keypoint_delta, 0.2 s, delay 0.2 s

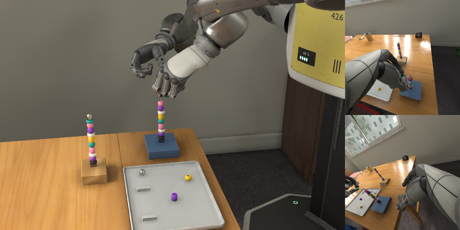R -64 477 1306, 15 53 -83, -98 0 -18, 15, tips 16 29 122, 18 73 123, 7 47 80, -11 44 71. L -13 448 1100, -25 90 35, 75 -5 66, 3, tips 18 -37 122, 19 -64 124, 7 -48 73, -11 -44 64. Base. Camera 617, 0 42 91, 100 0 0

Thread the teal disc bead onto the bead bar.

R500500500504500501495500500t500500500i500500500m500500500r500500500 L497500501497500498504500504t500498499i500502499m500500500r500500500 B500500500
